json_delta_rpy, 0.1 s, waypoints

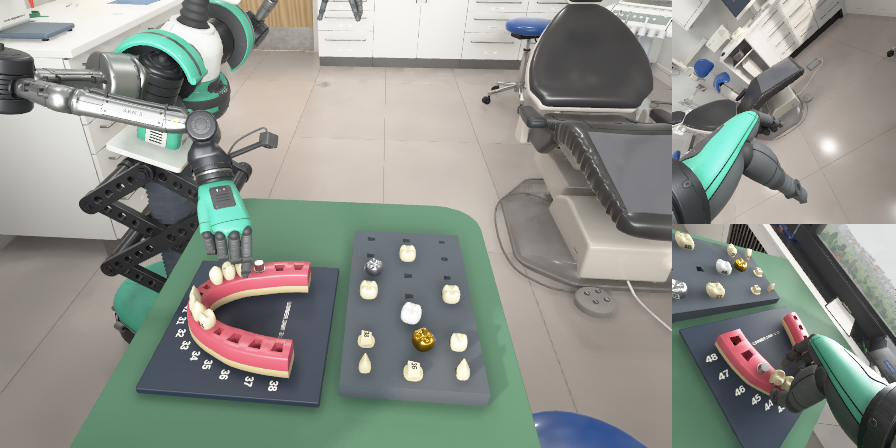R 349 -551 79, -1 0 -100, 48 -88 0, 24, tips 15 19 125, 15 74 125, 7 44 68, -10 40 60, -22 40 55. L 408 435 279, 0 0 -100, -100 0 0, 96, tips 15 12 123, 21 -106 124, 4 -106 125, -13 -107 122, -28 -104 102. Base. Camera 584 -1186 584, -10 83 -55, 99 11 -1

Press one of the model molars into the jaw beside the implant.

{"right": {"position": {"x": -0.1, "y": 0.1, "z": -0.3}, "rotation": {"roll": 0.0, "pitch": 0.0, "yaw": -0.4}, "grip": 0.26, "thumb": {"thumb_x": 0.1, "thumb_y": -1.0, "thumb_z": 0.0}, "index": {"index_x": 0.0, "index_y": 0.7, "index_z": 0.0}, "middle": {"middle_x": -0.9, "middle_y": 0.0, "middle_z": 5.4}, "ring": {"ring_x": -0.2, "ring_y": 0.1, "ring_z": 1.3}, "little": {"little_x": 0.0, "little_y": 0.5, "little_z": 3.3}}, "left": {"position": {"x": 0.0, "y": 0.5, "z": 0.6}, "rotation": {"roll": 0.1, "pitch": 0.2, "yaw": -0.1}}, "base": {"forward": -0.1, "left": 0.1, "turn_left": 0.0}}
